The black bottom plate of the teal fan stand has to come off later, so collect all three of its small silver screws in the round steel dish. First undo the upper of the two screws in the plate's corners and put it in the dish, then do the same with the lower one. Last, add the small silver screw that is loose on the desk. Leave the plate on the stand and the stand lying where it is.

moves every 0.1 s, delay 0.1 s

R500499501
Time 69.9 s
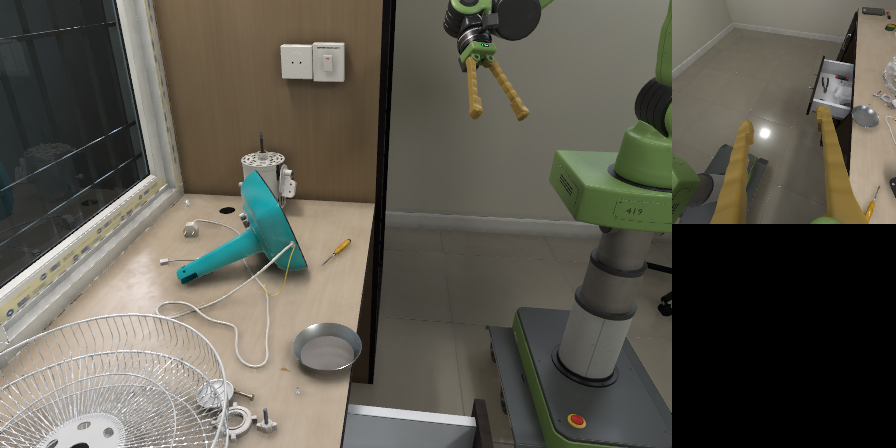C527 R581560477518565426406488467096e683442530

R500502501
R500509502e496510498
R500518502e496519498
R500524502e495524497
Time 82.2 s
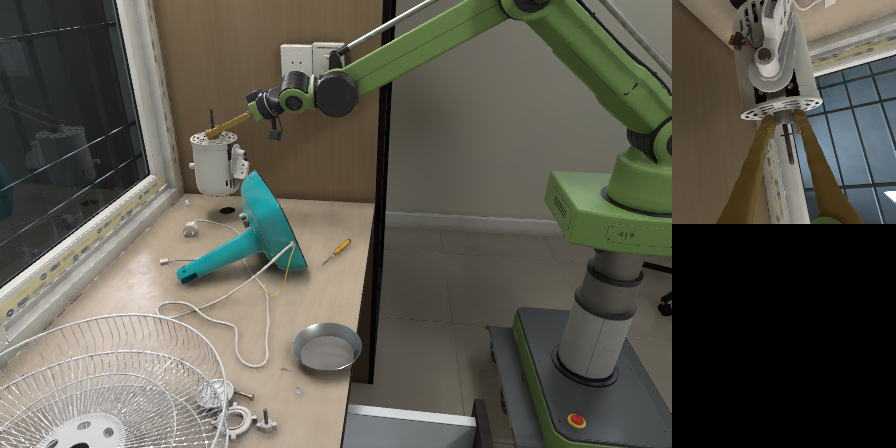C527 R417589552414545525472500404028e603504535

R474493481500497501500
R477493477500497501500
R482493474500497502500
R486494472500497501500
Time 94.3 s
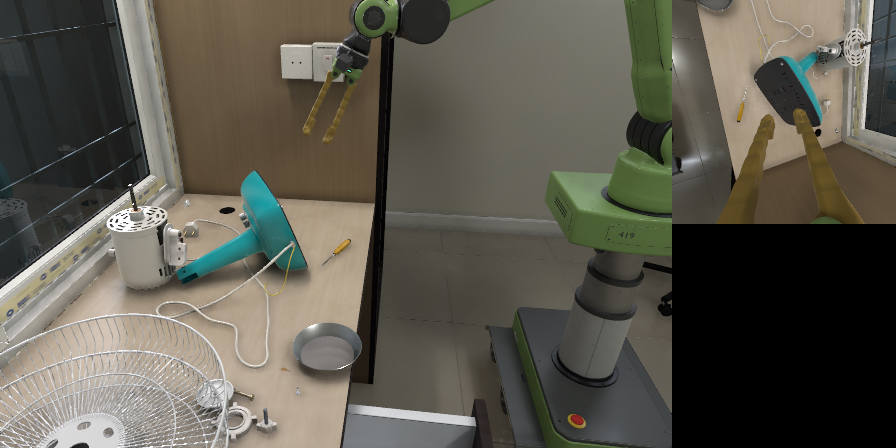C527 R491577501460591495409460504030e648469524

R520506513488513490500
R520507513488513490500
R520507514488513490500
R520507514488512489500
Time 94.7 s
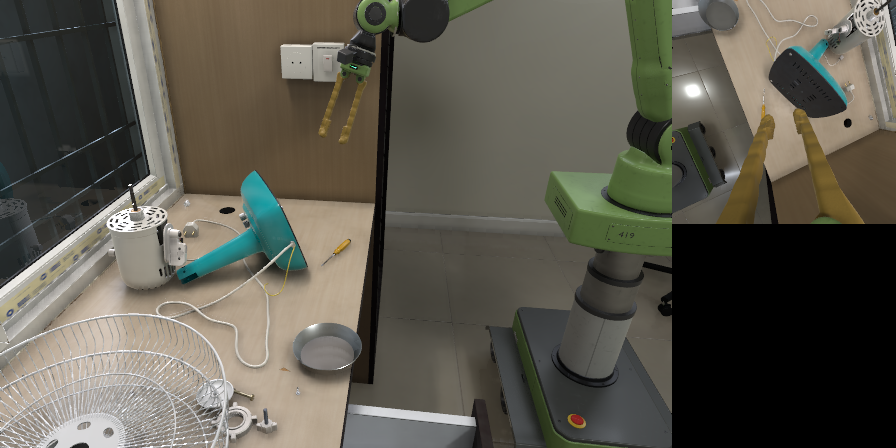C527 R499579506470594485407474528030e650468528

R518506513489512489500
R517506512490511490500
R513505510493508493500
R509503507495506495500
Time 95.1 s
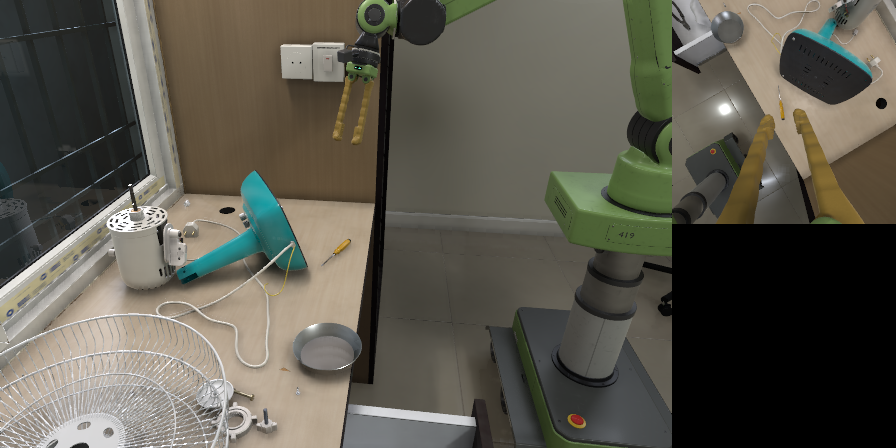C527 R507582511480594474412494547030e650468531

hold
hold
R500500501
hold
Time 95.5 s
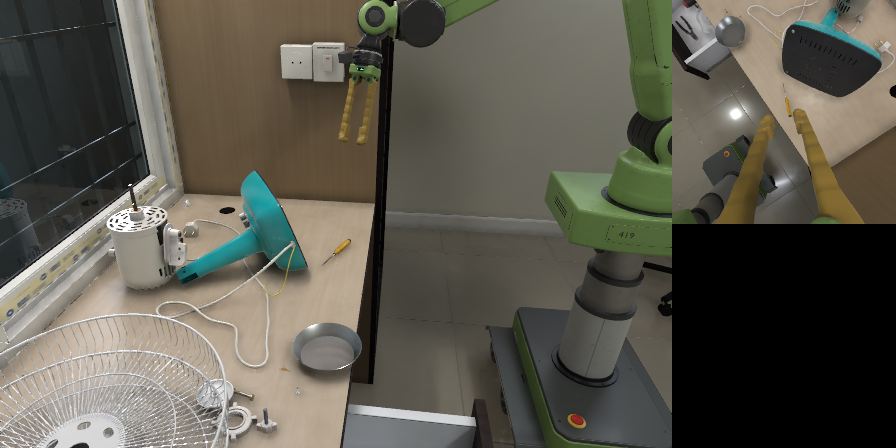C527 R510583512482594471414500552030e650468532

hold
R500503501e497504495
R500508501e497510495
R500514502e498516495
R500519502e497520495
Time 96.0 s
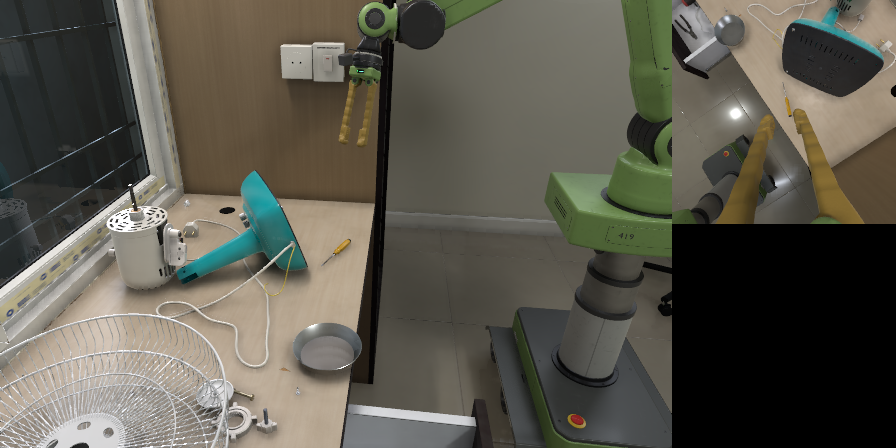C527 R510585512482594471414499552030e650469532

R500524501e496522495
R500525501e495523495
R500523501e497523495
R500520501e498522495
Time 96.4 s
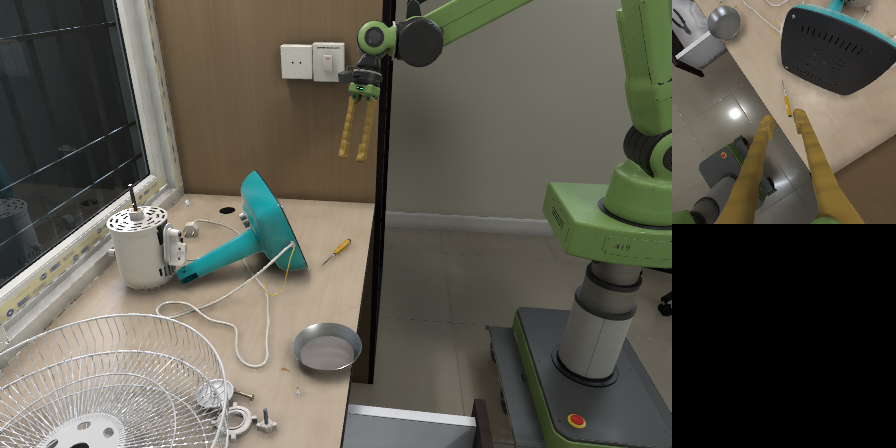C527 R510595512482594471414499551030e649478532

R500520501e498522495
R500521501e498522495
R500520501e498522495
R500520501e498522495
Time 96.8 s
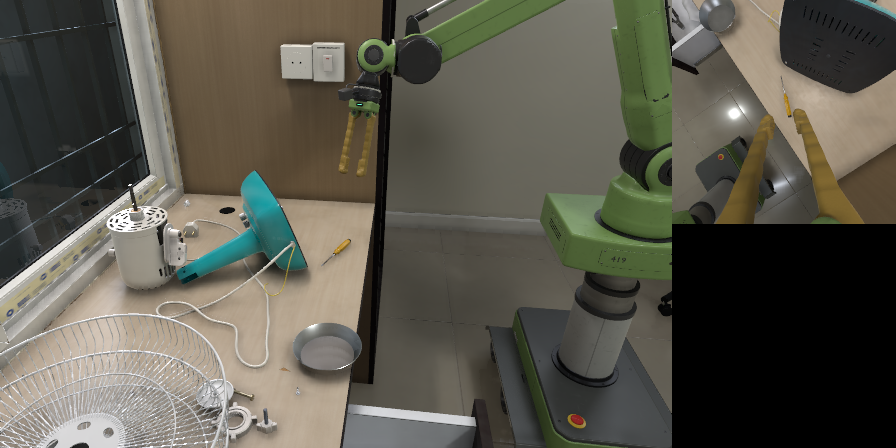C527 R510604513482594471414499551030e649487532

R501521501e498522496
R500521502e498522496
R500520501e498522496
R500520501e498522496
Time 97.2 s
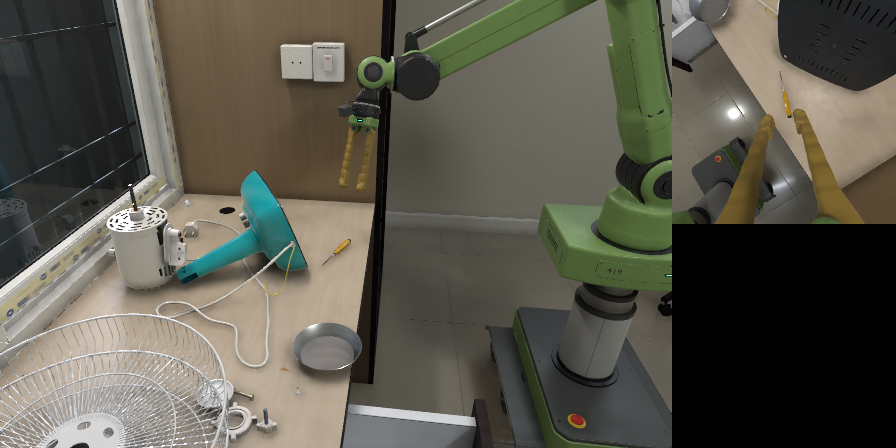C527 R510613513482594471414499551030e649496532

R500520501e498522496
R500519501e498522496
R500520501e498522496
R501520501e498522496
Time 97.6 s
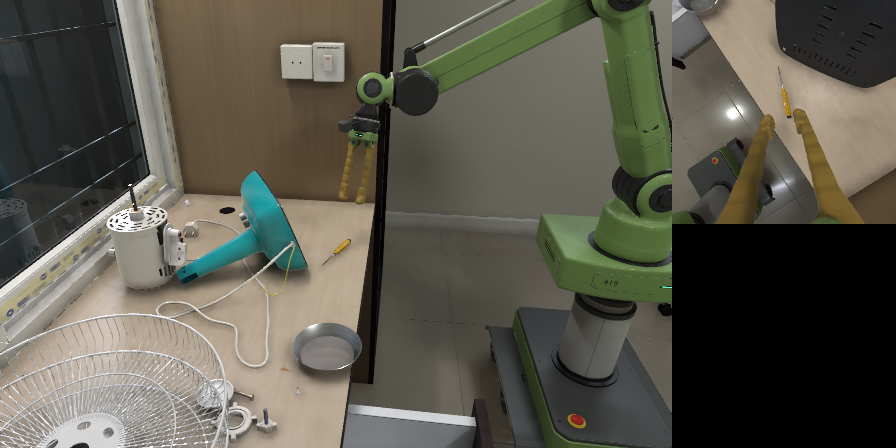C527 R510622513482594471414499551030e649505532

R500517501e500522496
R500511501e500518496
R500505501
hold
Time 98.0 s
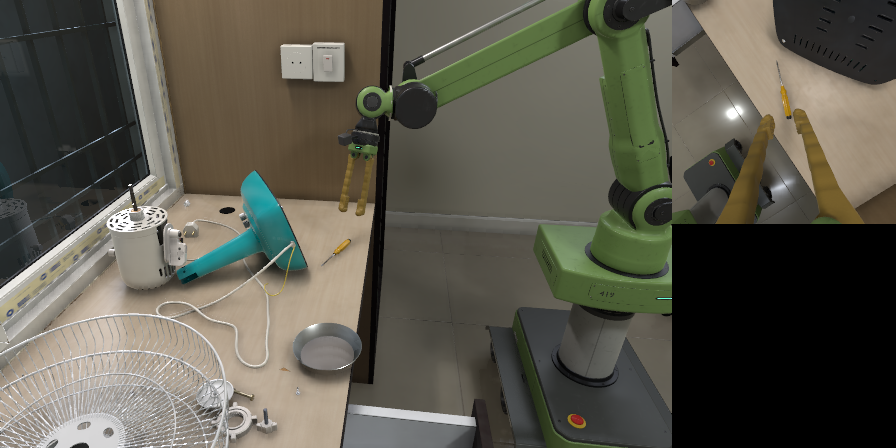C527 R510629512482594471414500551030e650513532

hold
hold
hold
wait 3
R498507499
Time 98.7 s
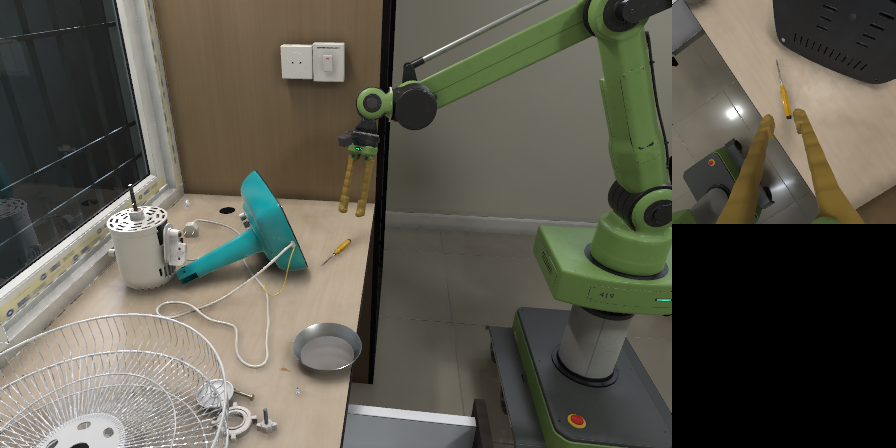C527 R510629512482594471414499551030e650513532

R494516495499499500500
R491525492
R490529491500499500500
R492528492500499500500
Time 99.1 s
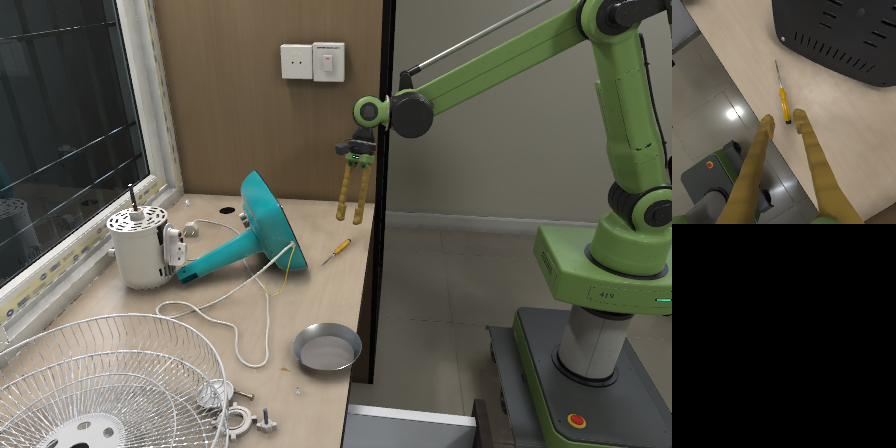C527 R508635510482594470414500551030e645515531

R495524494
R497518497
R498512498
R500506500
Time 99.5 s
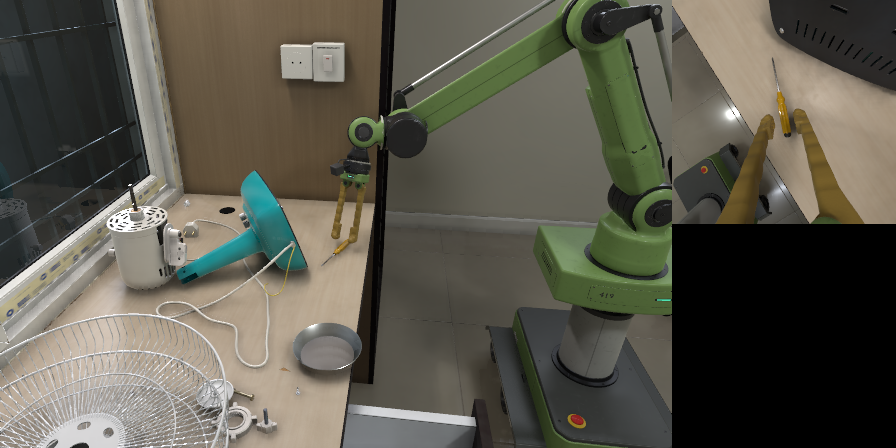C527 R505646507483594470413500550030e638519531

R500502501
hold
hold
hold
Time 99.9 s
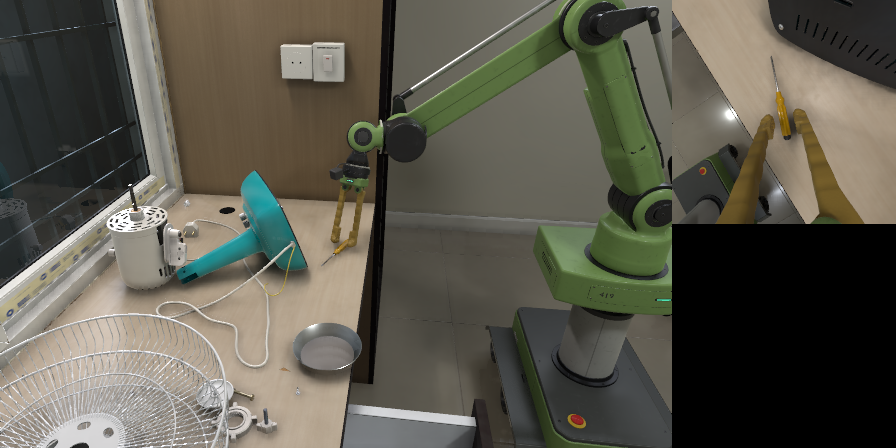C527 R505647507483594470413500550030e637520531

hold
R500500501
R500501501
hold
R500501500
hold
R500501501
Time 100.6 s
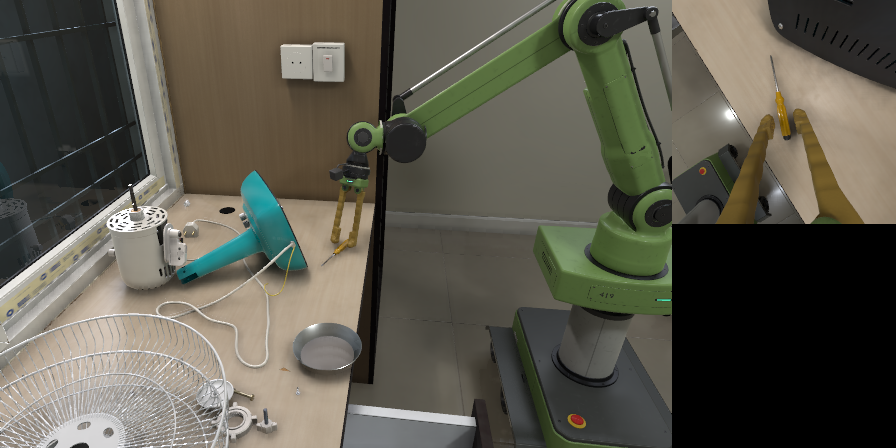C527 R505648507483594470413500550030e637520530

hold
R500501501
R501501501
hold
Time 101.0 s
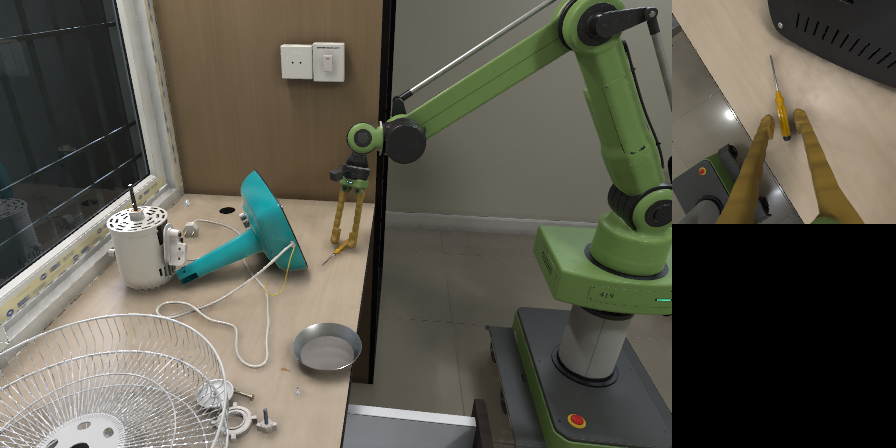C527 R505648507483594470413500550030e637520530

R500501501
hold
R500501501
hold
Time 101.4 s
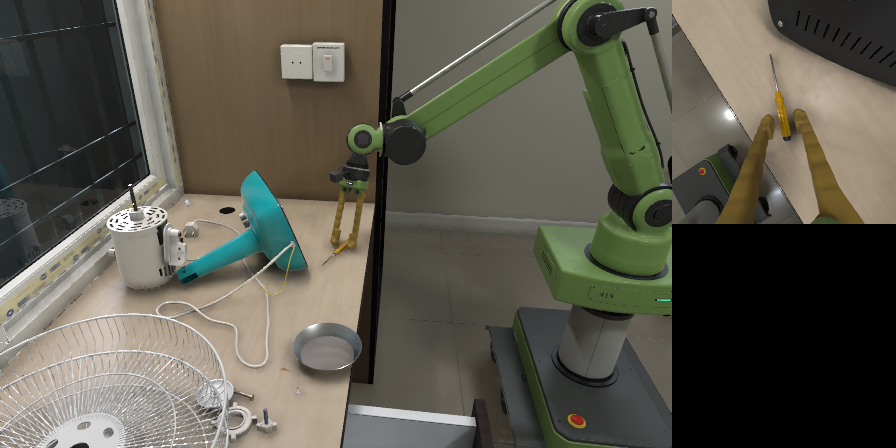C527 R505649507483594470413500550030e637520530

R500501501
hold
R500499501
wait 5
R500499501500499500470
hold
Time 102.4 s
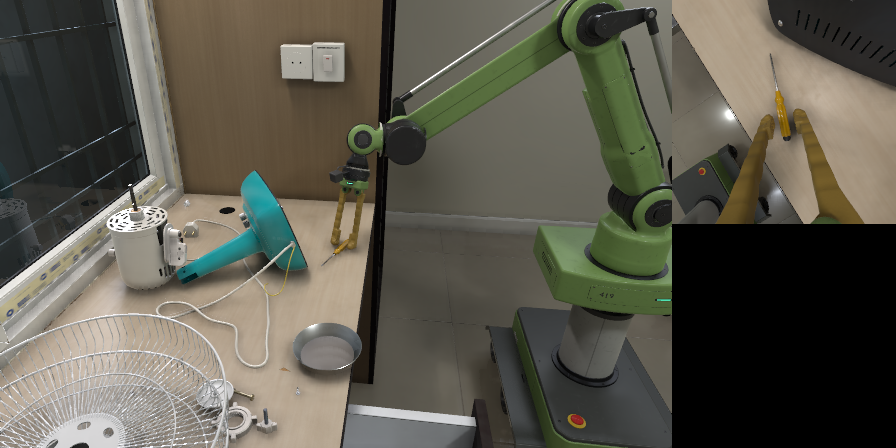C527 R505649507483594470413500550030e636520531

hold
hold
hold
hold
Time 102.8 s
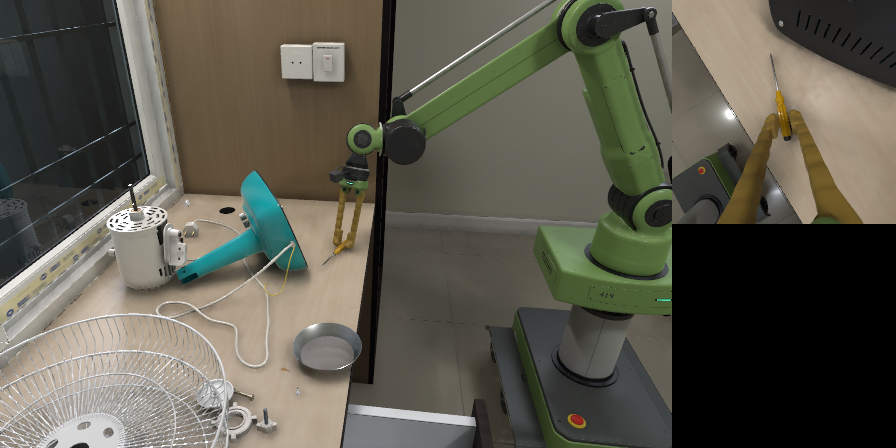C527 R505649507483594470413500549014e636520531

hold
R502491500500501499500
R504483500500503499500
R509485498500508500500
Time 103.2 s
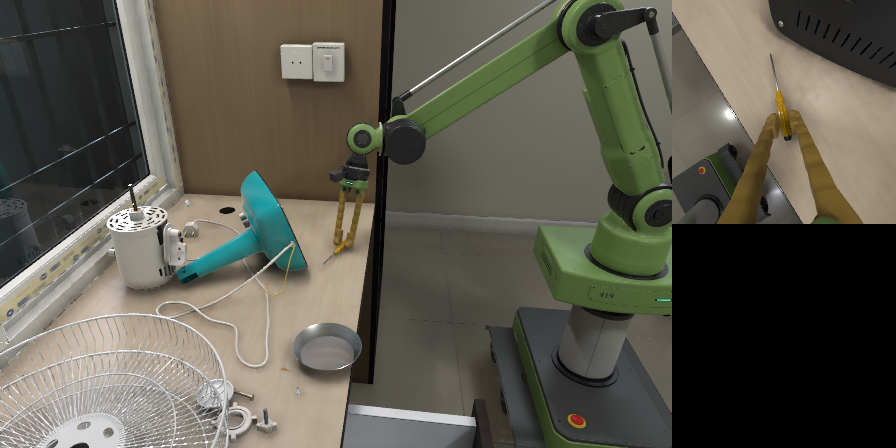C527 R505648507483594470413500550013e637520530

R514493497499513501500
R517498496499515501500
R516500497500514500500
R513506498500511499500
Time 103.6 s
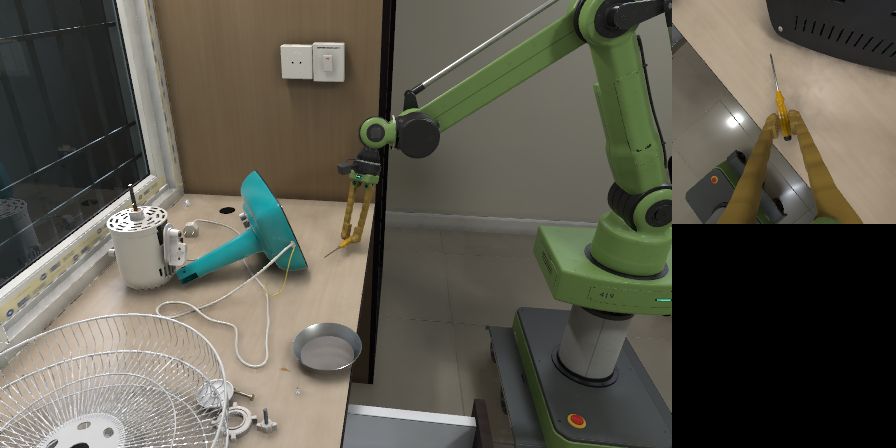C527 R510644506478594473422500563013e645515529

R509510499500508499500
R504511500
R501509500
R500505501
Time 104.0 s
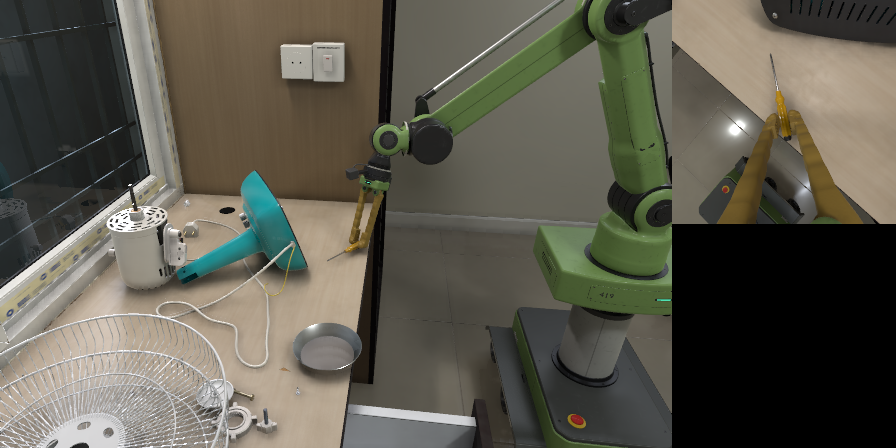C527 R514647505475594476431500572013e647514528

hold
hold
hold
R500500501500500500517
hold
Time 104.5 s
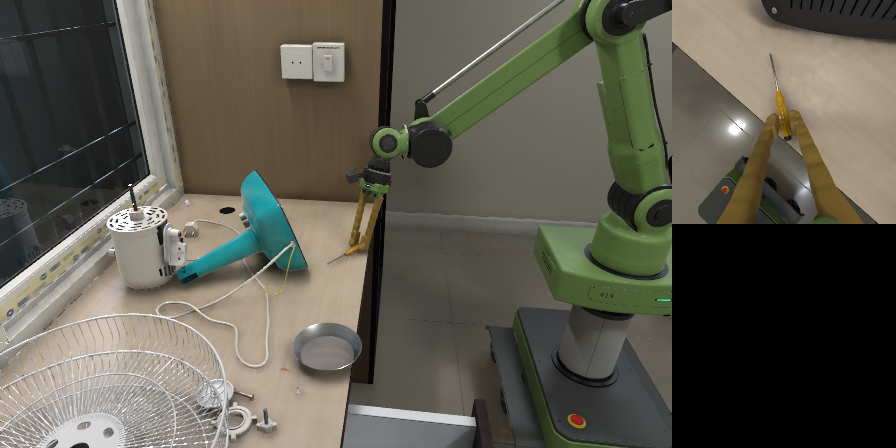C527 R514649505476594476430500572013e647515528

hold
hold
hold
hold
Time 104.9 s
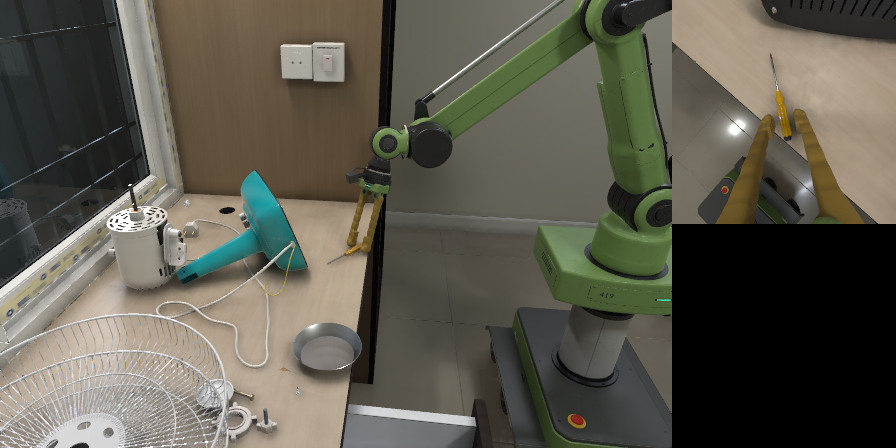C527 R514649505476594476430500572030e646515528

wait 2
R501487502499500501500
R501476501498500502500
R498477499493500507500
R493487495489500511500
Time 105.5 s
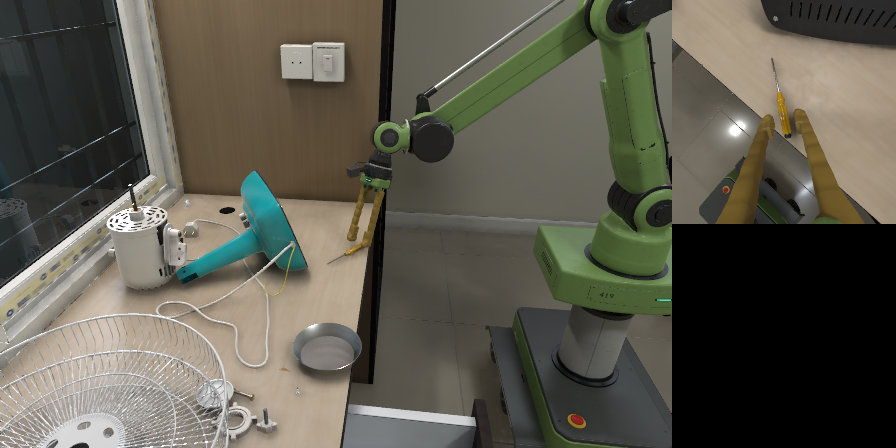C527 R514644505475593475430500572030e650513529

R493492494486500514500
R492495493486500515500
R492496494486500515500
R492495494486500514500
